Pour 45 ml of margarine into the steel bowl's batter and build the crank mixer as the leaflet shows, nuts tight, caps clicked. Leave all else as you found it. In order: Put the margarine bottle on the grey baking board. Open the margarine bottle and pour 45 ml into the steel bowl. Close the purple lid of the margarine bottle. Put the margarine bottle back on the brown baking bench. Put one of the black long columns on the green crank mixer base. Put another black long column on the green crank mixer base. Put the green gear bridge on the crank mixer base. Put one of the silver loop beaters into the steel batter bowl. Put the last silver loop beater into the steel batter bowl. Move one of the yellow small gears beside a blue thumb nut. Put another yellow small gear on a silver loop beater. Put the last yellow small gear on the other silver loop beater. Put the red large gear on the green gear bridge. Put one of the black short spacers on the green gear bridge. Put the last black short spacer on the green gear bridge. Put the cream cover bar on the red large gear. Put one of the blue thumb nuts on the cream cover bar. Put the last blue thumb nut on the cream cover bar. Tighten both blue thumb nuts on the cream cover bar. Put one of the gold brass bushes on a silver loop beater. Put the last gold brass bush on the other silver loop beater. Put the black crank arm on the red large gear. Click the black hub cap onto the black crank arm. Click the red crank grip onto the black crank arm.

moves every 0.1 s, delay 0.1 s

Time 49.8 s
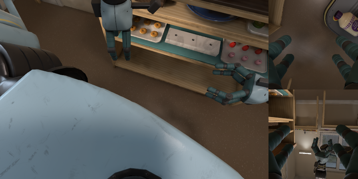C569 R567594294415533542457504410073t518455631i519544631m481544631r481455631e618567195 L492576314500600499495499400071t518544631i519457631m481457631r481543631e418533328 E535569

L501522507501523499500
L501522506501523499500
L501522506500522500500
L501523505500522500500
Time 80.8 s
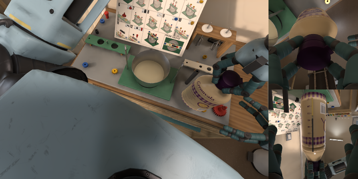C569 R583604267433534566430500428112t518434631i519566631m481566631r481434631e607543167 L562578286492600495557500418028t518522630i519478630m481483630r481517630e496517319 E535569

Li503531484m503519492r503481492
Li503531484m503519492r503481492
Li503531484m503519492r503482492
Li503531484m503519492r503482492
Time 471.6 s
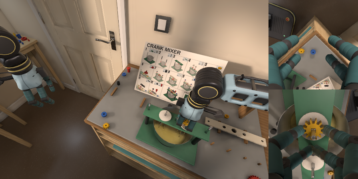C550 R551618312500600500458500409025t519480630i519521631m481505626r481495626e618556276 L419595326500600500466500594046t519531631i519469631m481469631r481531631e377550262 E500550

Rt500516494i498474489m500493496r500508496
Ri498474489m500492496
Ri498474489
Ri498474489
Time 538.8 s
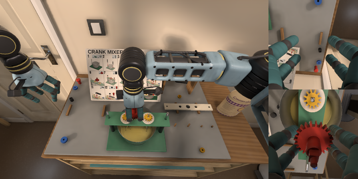C551 R495607312501600499510499401046t519469631i519532631m481532631r481469631e571552302 L418596322501600500400501492046t519531631i519469631m481469631r481531631e377552258 E500550

R496501500
hold
hold
hold
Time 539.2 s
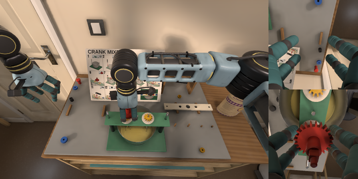C551 R494608312500600500511500401046t519469631i519532631m481532631r481469631e570552303 L418595322500600500400501492046t519531631i519469631m481469631r481531631e377552258 E500550

hold
hold
R503500499
hold
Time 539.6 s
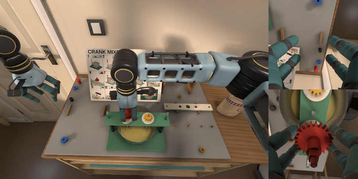C551 R494608312500600500511500401046t519469631i519532631m481532631r481469631e570552303 L418596322501600500400501492046t519531631i519469631m481469631r481531631e377552258 E500550

hold
hold
hold
hold
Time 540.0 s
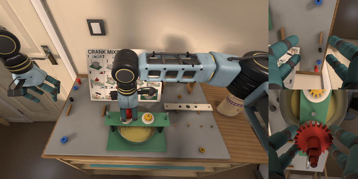C551 R494608312500600500511500401046t519469631i519532631m481532631r481469631e570552303 L418596322501600500400501492046t519531631i519469631m481469631r481531631e376552258 E500550

hold
hold
hold
hold
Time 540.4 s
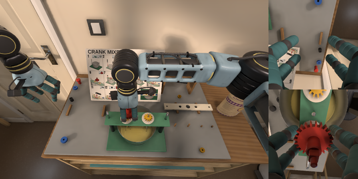C551 R494608312500600500511500401046t519469631i519532631m481532631r481469631e571552303 L418596322501600500400501492046t519531631i519469631m481469631r481531631e377552258 E500550

hold
hold
hold
hold
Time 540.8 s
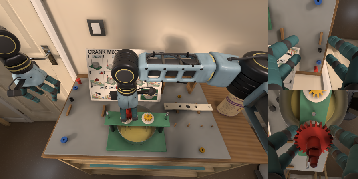C551 R494608312500600500511500401046t519469631i519532631m481532631r481469631e571552303 L418596322501600500400501492046t519531631i519469631m481469631r481531631e377552258 E500550

hold
hold
hold
hold
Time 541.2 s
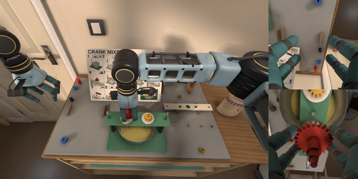C551 R494608312500600500511500401046t519469631i519532631m481532631r481469631e571552303 L418596322501600500400501492046t519531631i519469631m481469631r481531631e377552258 E500550

hold
hold
hold
hold
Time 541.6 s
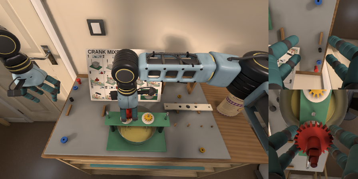C551 R494608312500600500511500401046t519469631i519532631m481532631r481469631e571552303 L418596322501600500400501492046t519531631i519469631m481469631r481531631e377552258 E500550

hold
hold
hold
Rt499515496i501475492m501476493r501523493
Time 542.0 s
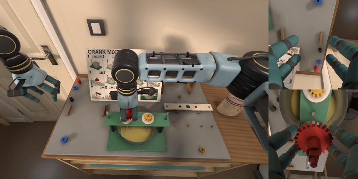C551 R494608312500600500511500401046t519469631i519532631m481532631r481469631e571552303 L418596322501600500400501492046t519531631i519469631m481469631r481531631e377552258 E500550

hold
hold
Rt500515497i501475493m501476493r501523493
hold
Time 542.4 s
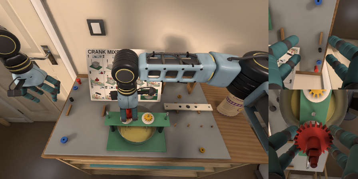C551 R494608312500600500511500401046t518469630i519532631m481532631r481469631e571552303 L418596322501600500400501492046t519531631i519469631m481469631r481531631e377552258 E500550

hold
hold
hold
hold
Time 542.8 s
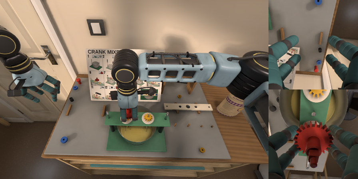C551 R494608312500600500511500401046t519469630i519532631m481532631r481469631e571552303 L418596322501600500400501492046t519531631i519469631m481469631r481531631e377552258 E500550

hold
hold
Ri501475493m501476493r501523493
Ri501475493m501476493r501523493
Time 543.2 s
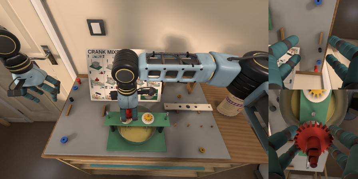C551 R494608312500600500511500401046t519469630i519532631m481532631r481469631e571552303 L418596322501600500400501492046t519531631i519469631m481469631r481531631e377552258 E500550

Ri501475493m501476493r501523493
Ri501475493m501476493r501523493
Ri501475493m501476493r501523493
Ri501475493m501476493r501523493
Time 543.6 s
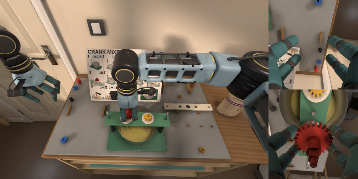C551 R494608312500600500511500401046t519469630i519532631m481532631r481469631e571552303 L418596322501600500400501492046t519531631i519469631m481469631r481531631e377552258 E500550

Ri501475493m501476493r501523493
Ri501475493m501476493r501523493
Ri501475493m501476493r501523493
Ri501475493m501476493r501523493
